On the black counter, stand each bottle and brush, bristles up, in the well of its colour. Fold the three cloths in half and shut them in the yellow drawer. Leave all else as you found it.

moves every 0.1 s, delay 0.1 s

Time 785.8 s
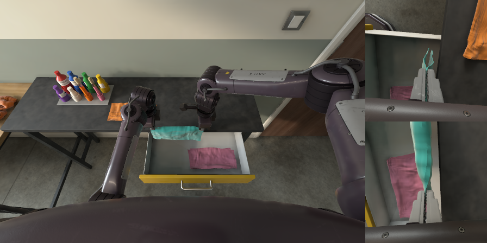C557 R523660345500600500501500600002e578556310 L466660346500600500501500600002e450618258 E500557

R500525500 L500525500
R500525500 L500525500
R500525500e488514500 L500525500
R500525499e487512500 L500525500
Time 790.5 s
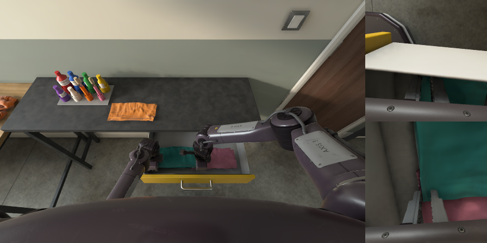C557 R522707316500600493501507600014e571584302 L466707316500600493501507600014e443621238 E500557

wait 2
R501498497498500500500 L500498497498500500500
R500496494495500500500 L500496494495500500500
R500494491492500500500 L500494491493500500500
R500491490492500500503 L500491490492500500503
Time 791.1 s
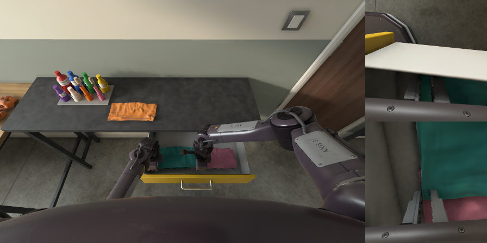C557 R523707315500599490501510599014e571584302 L466707315500599489501511599014e444621238 E500557

R500486494497500500500 L500486495497500500500
R500481500502500500506 L500481501502500500506
R500480504505500500500 L500480503505500500500
R500479507505500500500e509485506 L500480507506500500507
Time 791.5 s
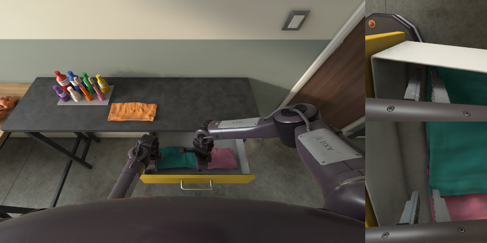C557 R522701312500599485501515599020e573581303 L466701313500599485501515599015e445621237 E500557

R500475516505500500500 L500475517505500500500
R501470527505500500503 L500470526505500500500
R500468532505500500500 L500468532505500500500
R500468533505500500500 L500468534505500500500
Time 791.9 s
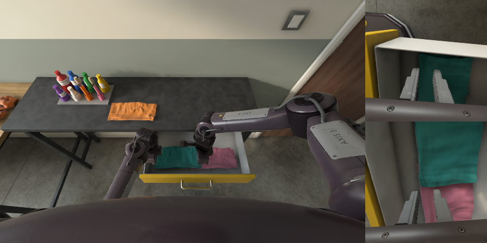C557 R523690320499600493501507600023e577574306 L466690321500600493501507600022e445621237 E500557

R500468533505500500500 L500468534505500500500
R501469533505500499500 L500468533505500500504
R500469533505500499500e496480506 L500468533505500500500
R499469532505500500503e496480506 L500470532505500500500
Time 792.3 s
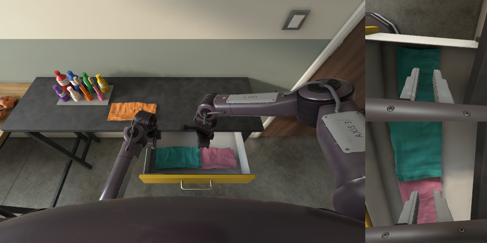C557 R523676335500600500501500600023e579566308 L466676335500600500501500600022e446621246 E500557

R500476525504500500500 L500476525504500500500
R501484517502500500500 L500483516
R500491508501500500500 L500491508501500500500
hold
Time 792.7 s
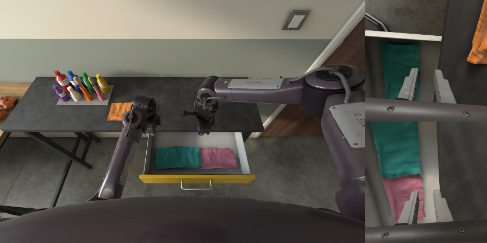C557 R523666346500600506501494600026e578559309 L466666347500600505501495600026e448619255 E500557

hold
hold
R500499499
hold
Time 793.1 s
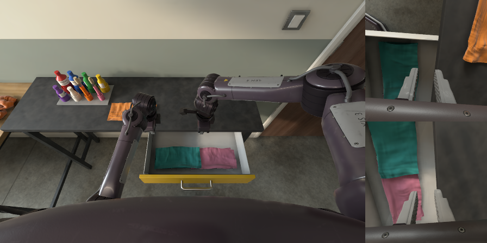C557 R523665347500600506501494600026e578559309 L466665347500600506501494600026e448619256 E500557

L500499499
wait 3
B500506500
B501518500
B502531500
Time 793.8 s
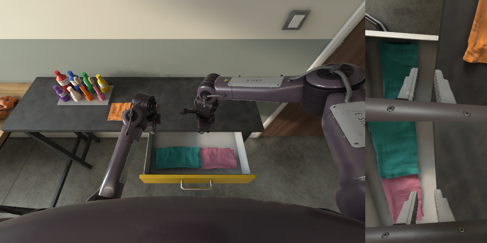C557 R523665347500600506501494600026e577559309 L466665347500600506501494600026e447619256 E500557

B502541500
B502549500
B503555499
B503557499
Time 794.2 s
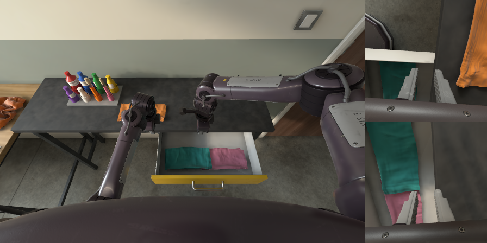C557 R522665347500600506501494600026e576559310 L465665347500600506501494600026e447619255 E500557

L502499499 B503556499
B503553499
B503547499
B502539500
